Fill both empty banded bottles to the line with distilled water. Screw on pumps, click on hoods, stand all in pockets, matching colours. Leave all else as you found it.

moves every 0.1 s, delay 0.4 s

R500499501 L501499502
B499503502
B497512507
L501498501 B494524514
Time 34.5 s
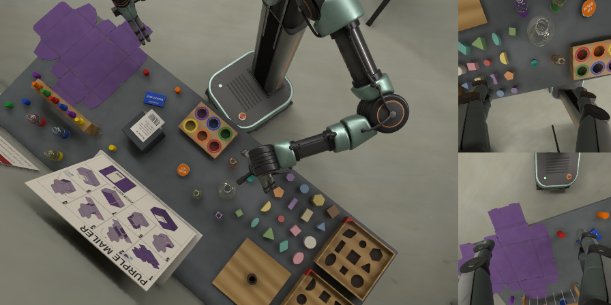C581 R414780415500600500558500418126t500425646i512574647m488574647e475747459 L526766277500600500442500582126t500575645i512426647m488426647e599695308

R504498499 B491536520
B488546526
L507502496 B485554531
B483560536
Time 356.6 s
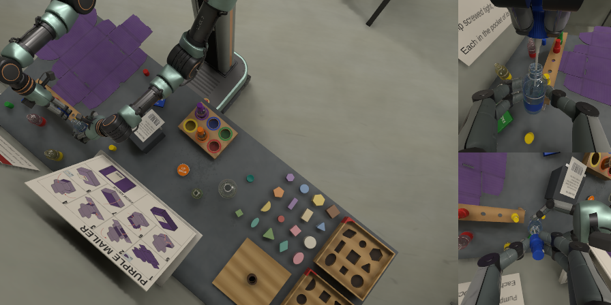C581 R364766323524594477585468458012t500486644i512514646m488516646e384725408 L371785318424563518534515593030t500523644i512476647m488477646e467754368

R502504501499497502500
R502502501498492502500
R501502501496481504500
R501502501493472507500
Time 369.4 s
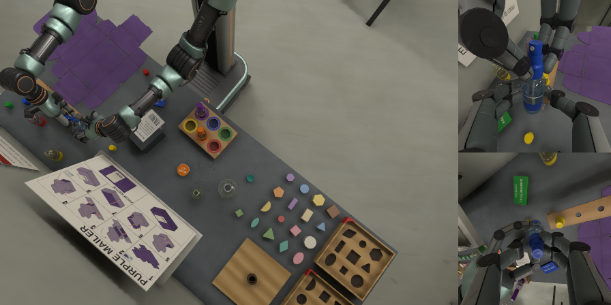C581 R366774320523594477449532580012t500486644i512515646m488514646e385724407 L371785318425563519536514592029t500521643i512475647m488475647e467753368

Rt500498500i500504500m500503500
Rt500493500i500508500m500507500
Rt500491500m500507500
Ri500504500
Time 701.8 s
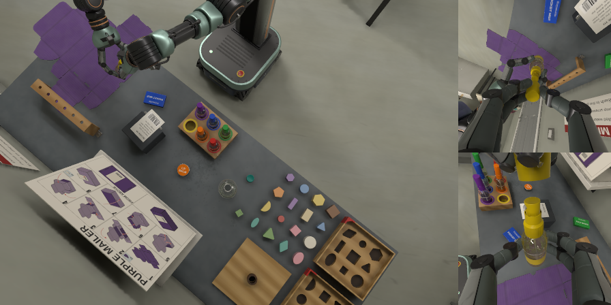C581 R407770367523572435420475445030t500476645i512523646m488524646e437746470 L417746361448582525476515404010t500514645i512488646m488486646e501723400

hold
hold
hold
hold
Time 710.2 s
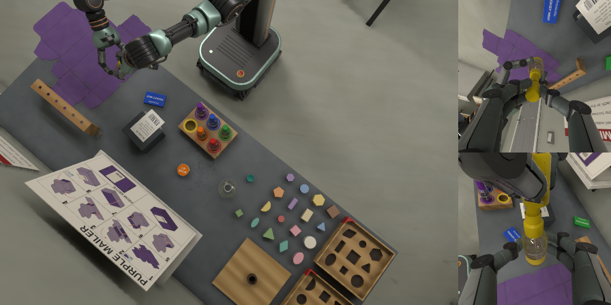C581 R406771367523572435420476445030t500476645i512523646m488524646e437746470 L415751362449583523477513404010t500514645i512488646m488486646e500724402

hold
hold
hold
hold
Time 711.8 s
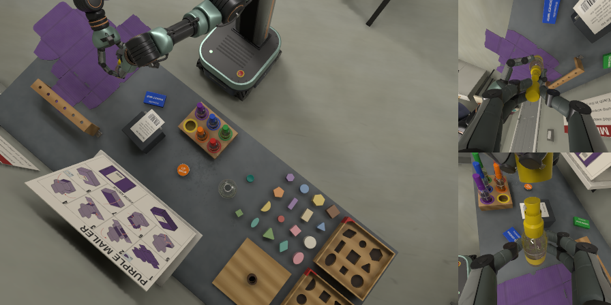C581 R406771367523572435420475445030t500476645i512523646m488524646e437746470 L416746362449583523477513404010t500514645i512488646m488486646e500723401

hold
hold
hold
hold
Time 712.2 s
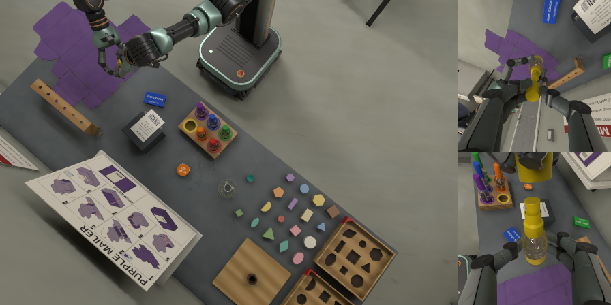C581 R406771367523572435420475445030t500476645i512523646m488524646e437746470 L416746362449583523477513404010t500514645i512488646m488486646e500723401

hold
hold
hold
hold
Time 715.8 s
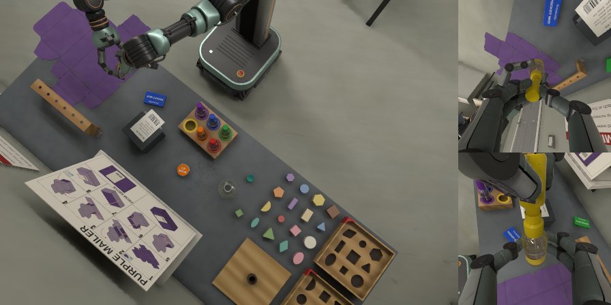C581 R406771367523572435420475445030t500476645i512523646m488524646e437746470 L415751362452584524477514404010t500514645i512488646m488486646e499723402

hold
hold
hold
hold
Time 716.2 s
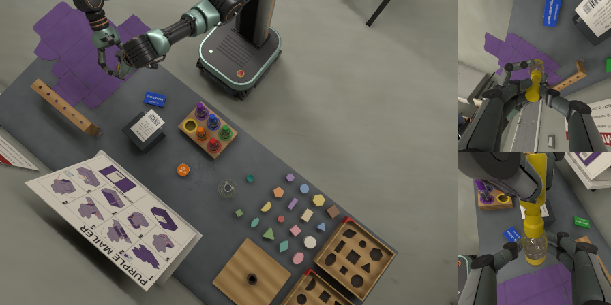C581 R406771367523572435420475445030t500476645i512523646m488524646e437746470 L415751362452584524477514404010t500514645i512488646m488486646e499723402

hold
hold
hold
hold
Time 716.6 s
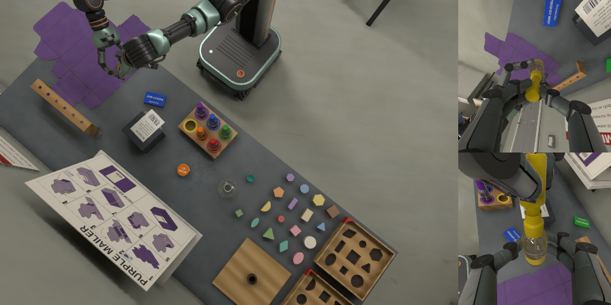C581 R406771367523572435420475445030t500476645i512523646m488524646e437746470 L415751362452584524477514404010t500514645i512488646m488486646e499723402

hold
hold
hold
hold
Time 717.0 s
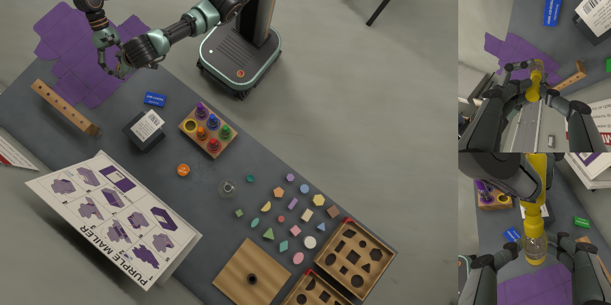C581 R406771367523572435420475445030t500476645i512523646m488524646e437746470 L415751362452584524477514404010t500514645i512488646m488486646e499723402

hold
hold
Lt500474487i500521490
hold
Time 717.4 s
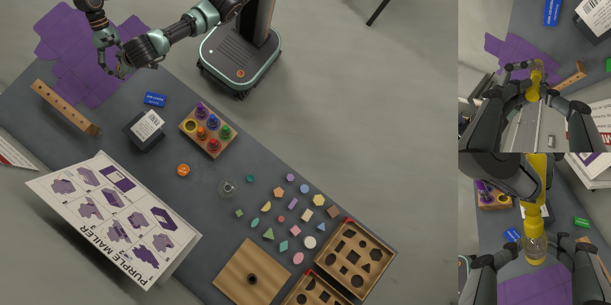C581 R406771367523572435420475445030t500476645i512523646m488524646e437746470 L415751362452584524477514404010t500514645i512488646m488486646e499723402

hold
hold
hold
hold
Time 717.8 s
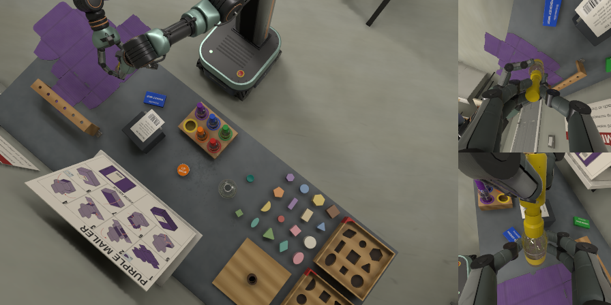C581 R406771367523572435420475445030t500476645i512523646m488524646e437746470 L415751362452584524477514404010t500514645i512488646m488486646e499723402

hold
hold
hold
hold
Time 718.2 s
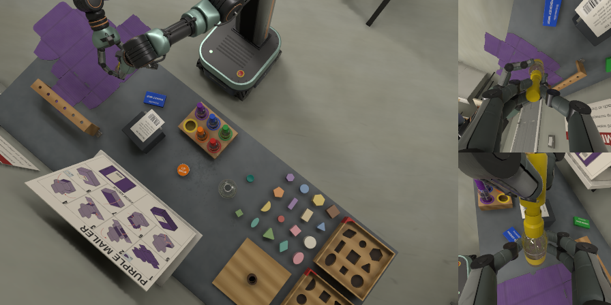C581 R406771367523572435420475445030t500476645i512523646m488524646e437746470 L415751362452584524477514404010t500515645i512489646m488486645e499723402

hold
hold
hold
hold
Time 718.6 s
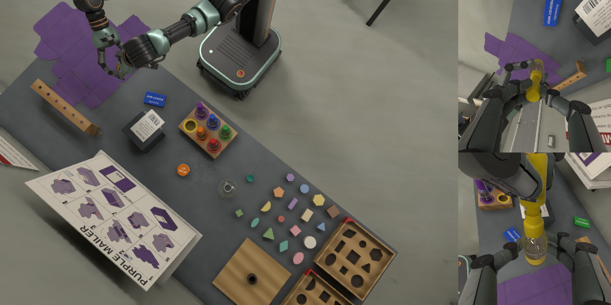C581 R406771367523572435420475445030t500476645i512523646m488524646e437746470 L415751362452584524477514404010t500515645i512489646m488486645e499723402

hold
hold
hold
hold
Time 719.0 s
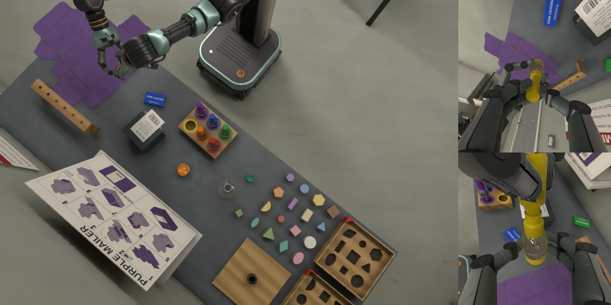C581 R406771367523572435420475445030t500476645i512523646m488524646e437746470 L415751362452584524477514404010t500515645i512489646m488486645e499723402

hold
hold
hold
hold
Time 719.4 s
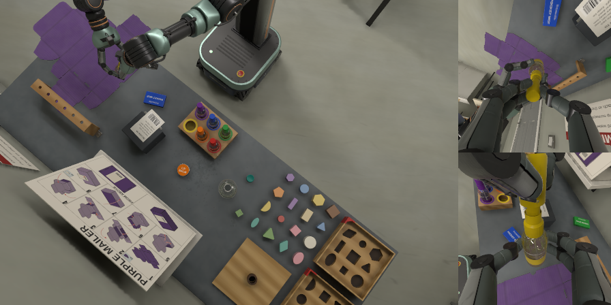C581 R406771367523572435420475445030t500476645i512523646m488524646e437746470 L415751362452584524477514404010t500515645i512489646m488486645e499723402

hold
hold
hold
hold
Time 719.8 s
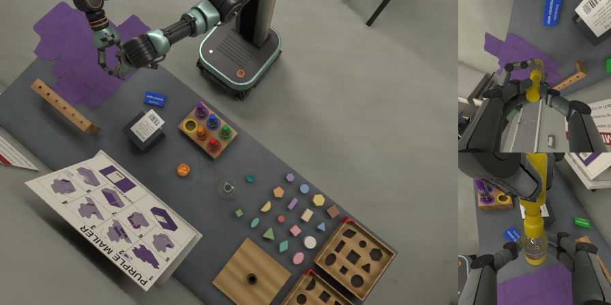C581 R406771367523572435420475445030t500476645i512523646m488524646e437746470 L415751362452584524477514404010t500515645i512489646m488486645e499723402

hold
hold
hold
hold
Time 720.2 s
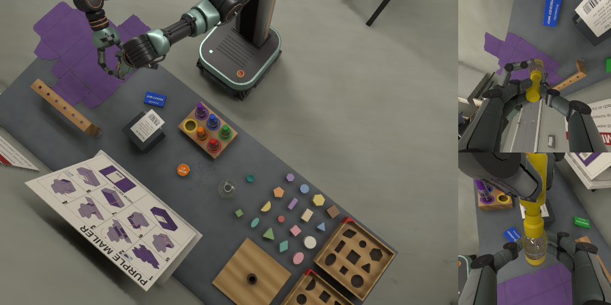C581 R406771367523572435420475445030t500476645i512523646m488524646e437746470 L415751362452584524477514404010t500515645i512489646m488486645e499723402

hold
hold
hold
hold
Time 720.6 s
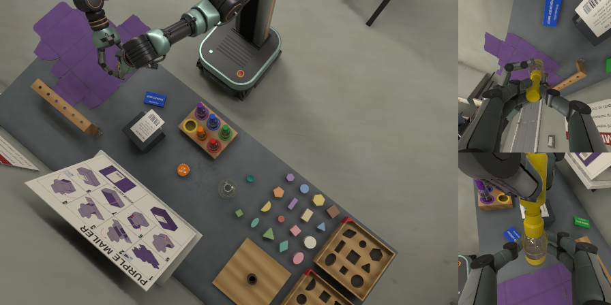C581 R406771367523572435420475445030t500476645i512523646m488524646e437746470 L415751362452584524477514404010t500515645i512489646m488486645e499723402

hold
hold
hold
hold
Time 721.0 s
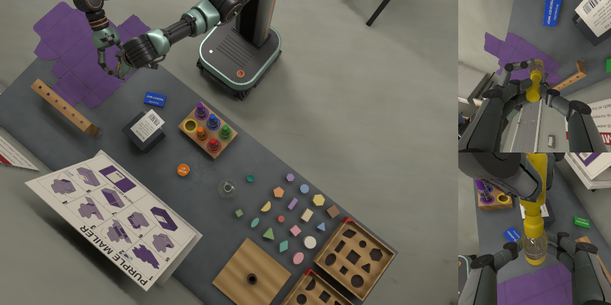C581 R406771367523572435420475445030t500476645i512523646m488524646e437746470 L415751362452584524477514404010t500515645i512489646m488486645e499723402

hold
L502499501
L503500500
L503500499t500473486m500525487
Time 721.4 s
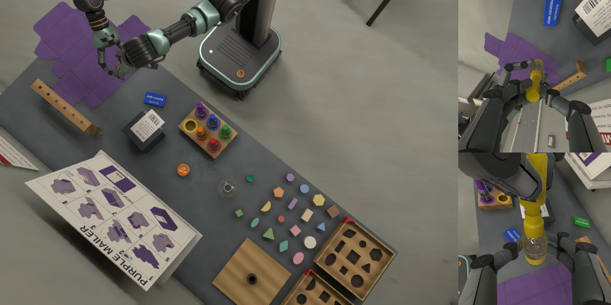C581 R406771367523572435420475445030t500476645i512523646m488524646e437746470 L415751362452584524477514404010t500515645i512489646m488486645e499723402

L502502500
L500503501
L499505502
L499504502
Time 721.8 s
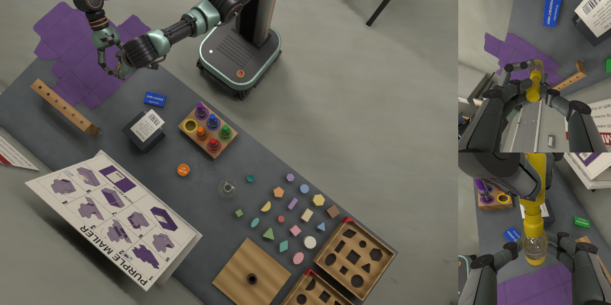C581 R406771367523572435420475445030t500476645i512523646m488524646e437746470 L416751362452584524477514404010t500515645i512489646m488486645e500723402

L499504503
L499504503
L499504503
L500504502
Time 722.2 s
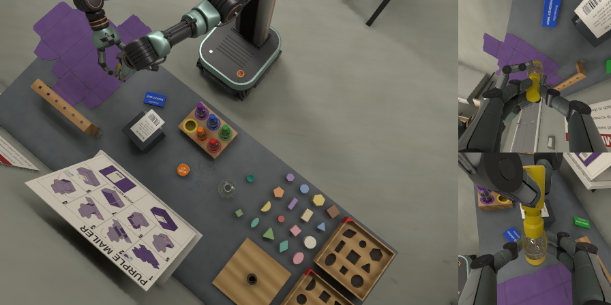C581 R406771367523572435420475445030t500476645i512523646m488524646e437746470 L415753362452584524477514404010t500515645i512489646m488486645e499723402

L500503502
L500503502
L500502502
L500502501
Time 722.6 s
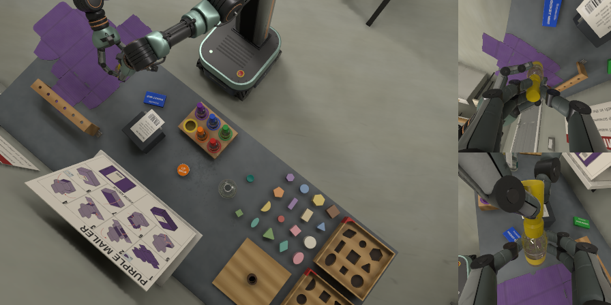C581 R406771367523572435420475445030t500476645i512523646m488524646e437746470 L414755362452584524477514404010t500515645i512489646m488486645e499723402

L501500501
hold
hold
hold
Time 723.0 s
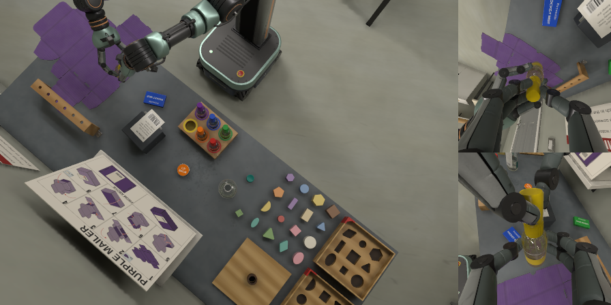C581 R406771367523572435420475445030t500476645i512523646m488524646e437746470 L414756363452584524477514404010t500515645i512489646m488486645e499723403

hold
hold
hold
hold
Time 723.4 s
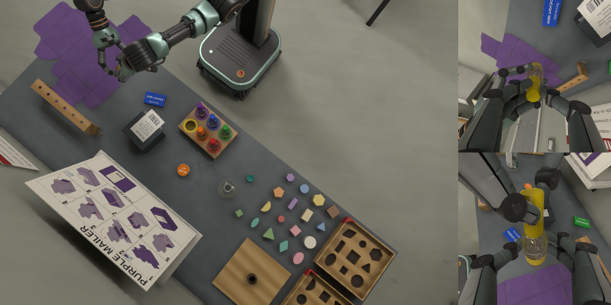C581 R406771367523572435420475445030t500476645i512523646m488524646e437746470 L414756362452584524477514404010t500515645i512489646m488486645e499723403

hold
hold
hold
hold
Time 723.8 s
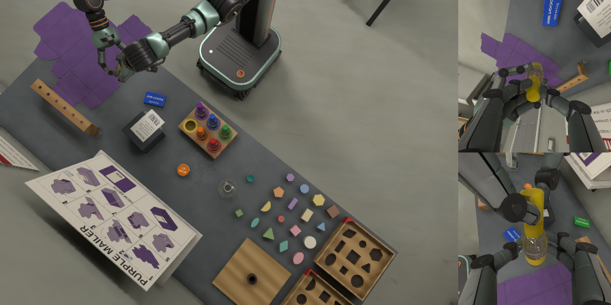C581 R406771367523572435420475445030t500476645i512523646m488524646e437746470 L414756362452584524477514404010t500515645i512489646m488486645e499723403

hold
hold
hold
hold
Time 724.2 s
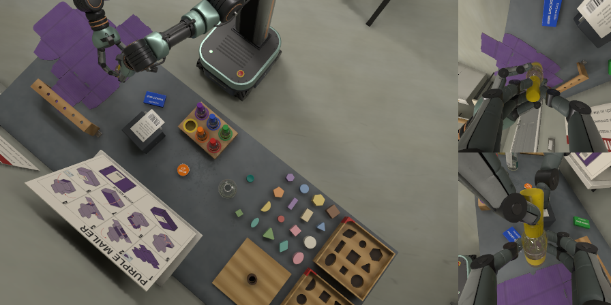C581 R406771367523572435420475445030t500476645i512523646m488524646e437746470 L414756362452584524477514404010t500515645i512489646m488486645e499723403

hold
hold
Lt500478489i500516493m500521490
Lt500491497i500506498m500508497
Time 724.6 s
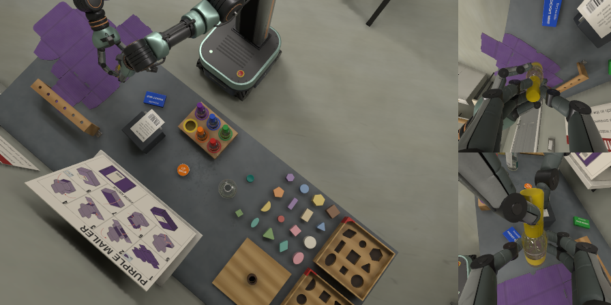C581 R406771367523572435420475445030t500476645i512523646m488524646e437746470 L414756362452584524477514404010t500515645i512489646m488486645e499723403

Lt500501500i500499500m500499500
Lt500502500i500498500m500498500
Lt500503500i500497500m500498500
Lt500503500i500496500m500497500
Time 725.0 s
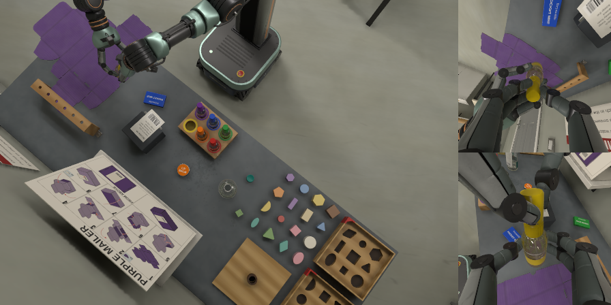C581 R406771367523572435420475445030t500476645i512523646m488524646e437746470 L414756362452584524477514404011t500515645i512489646m488486646e499723403

Lt500509500i500488500m500491500
Lt500507500m500489500
Lt500505500m500493500
Li500497500m500499500
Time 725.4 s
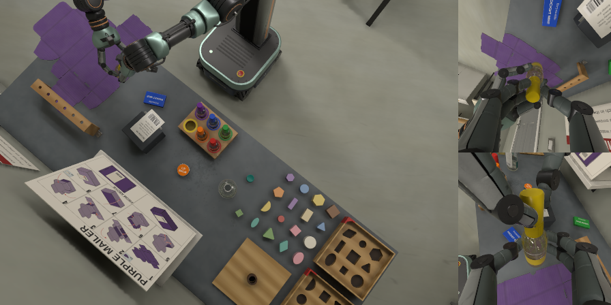C581 R406771367523572435420475445030t500476645i512523646m488524646e437746470 L414757363452584524477514404018t500519645i512485646m488482646e499723403

Lt500501500
Lm500501501
hold
hold
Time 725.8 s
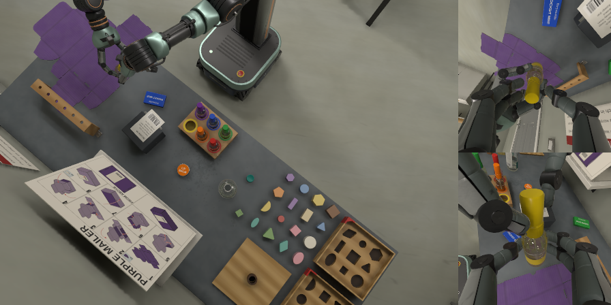C581 R406771367523572434420475445030t500476645i512523646m488524646e437746470 L414757363452584524477514404034t500525645i512475646m488474646e499723403

hold
L503494501
R501499502 L506487499
R500504503500500499500 L511475497
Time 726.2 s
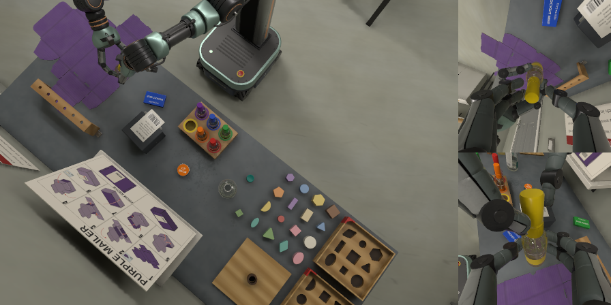C581 R406771367523572435420475445030t500476645i512523646m488524646e437746470 L414757363452584524477514404034t500526645i512475646m488474647e499723403

R498511504499500498500 L515468495500498499500
R496524507498500495500 L515474497507487496500
R495536510497500492500 L512489501515474491500
R501547511496500489500 L509503504521465488500
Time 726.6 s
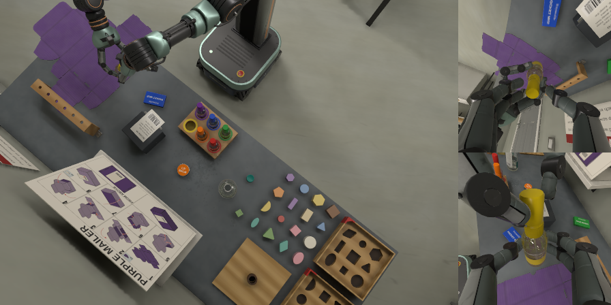C581 R406772367523572435420476445030t500476645i512523646m488524646e436746470 L416752362452584524477514404034t500526645i512475646m488474647e500723402

R510549510495501487500 L505512505523461486500
R520551511495502486500 L505517506525458485500
R525547511494502487500 L506516506525458486500
R532540513494501488500 L507516506525457485500
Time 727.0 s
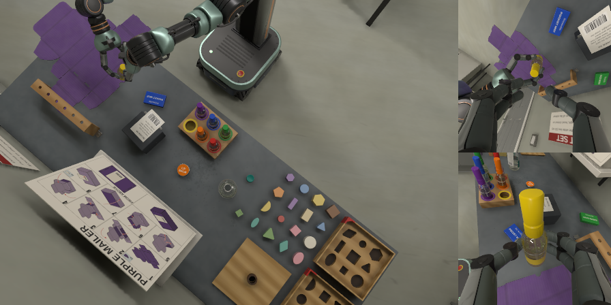C581 R405785370531567432418482445030t500476645i512523646m488524646e433748475 L420746361453585524509531405034t500526645i512475646m488474647e501723401

R535527513494500489500 L506516506524458485500
R531515511495499492500 L506516506524458485500
R521506507496499495500 L505516507524459485500
R510501504 L505517506524458485500
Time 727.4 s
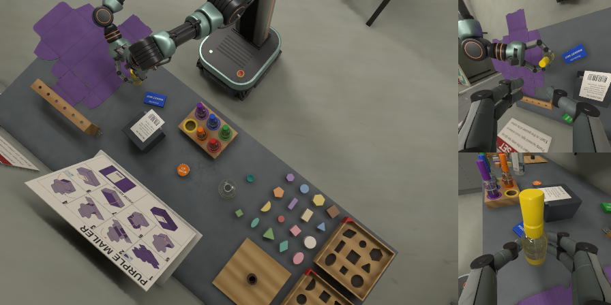C581 R414805374541555427415494448030t500476645i512523646m488524646e436753480 L422753363456585527564551443034t500526645i512475646m488474647e502727402

R504499502499499499500 L505517505523459485500
R501499501 L506517505523459484500
L505516506524458484500
L505516507524458484500
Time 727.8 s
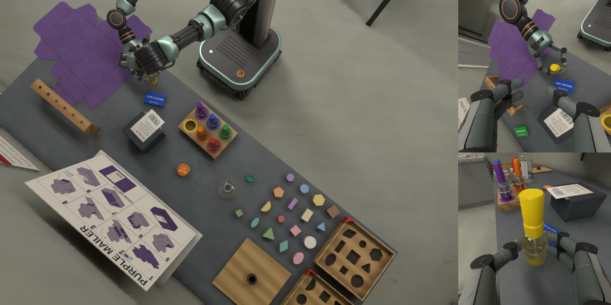C581 R424809377546547424415499447030t500476645i512523646m488524646e440757484 L424760365457585531590543508034t500526645i512475646m488474647e503730403

L506516507524458484500
L505515506524459484500
L505516506524459483500
L505516505524459483500
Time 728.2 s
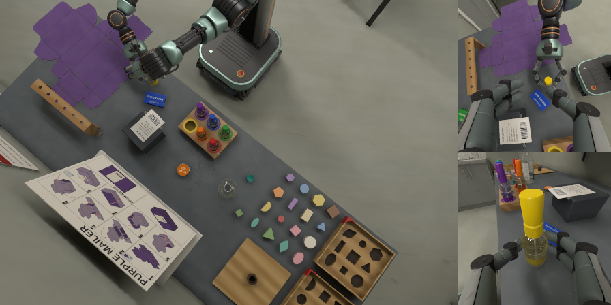C581 R424809377547546425415499447030t500476645i512523646m488524646e440757484 L426768367457584534573511568034t500526645i512475646m488474647e505734404

L505517506524459483500
L505516506524458483500
L504516506524459483500
L503515506523461484500
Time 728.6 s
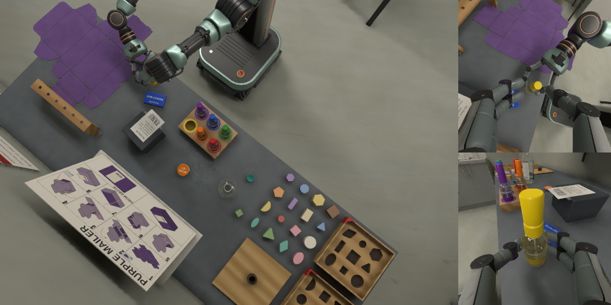C581 R424809377547546425415499447030t500476645i512523646m488524646e440757484 L427775369456582537522470593034t500526645i512475646m488474647e508738406

L502515507520465485500
L502512506516473489500
L501507504511482493500
L501502502505491496500
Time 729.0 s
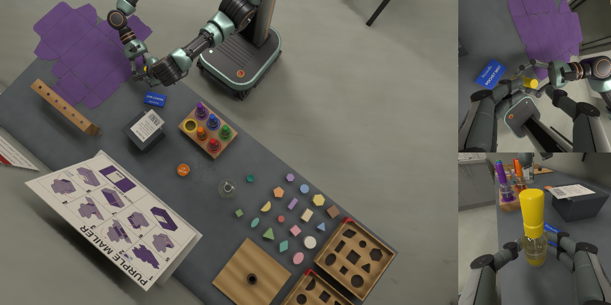C581 R424809377547546425415499447030t500476645i512523646m488524646e440757484 L428782371453580538462443573034t500526645i512475646m488474647e510742408

hold
hold
hold
hold
